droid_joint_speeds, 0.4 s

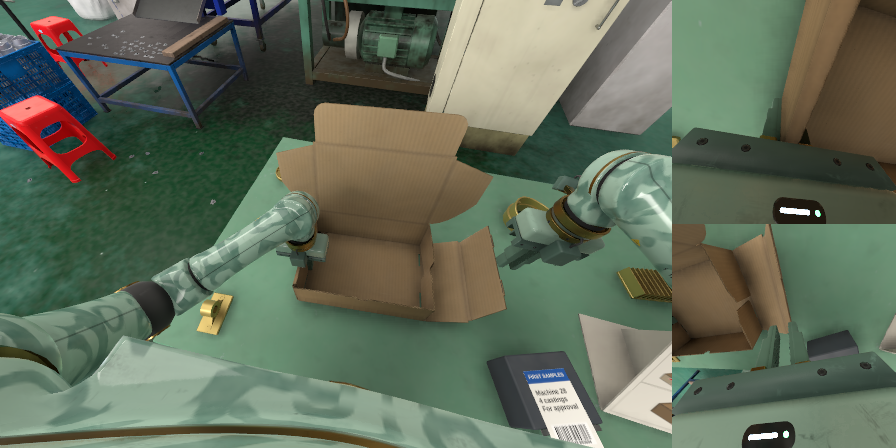R joints 38 48 -33 116 118 -133 -87, 404 -261 177, -1 15 -99, 3 -99 -15, 14. L joints 27 22 -44 102 76 -127 -87, 394 145 23, 1 0 -100, 4 -100 0, 9. Torso joints 382. Base. Head 11 54. Camera 121 14 608, 57 12 -81, 20 -98 0

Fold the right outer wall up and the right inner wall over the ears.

[-0.71, -0.10, 0.84, -0.42, -0.09, 0.38, -1.05, 0.88, 0.00, 0.00, 0.00, 0.00, 0.00, 0.01, -0.01, 1.00, 0.001, 0.000, 0.000, 0.000, 0.00, 0.00]
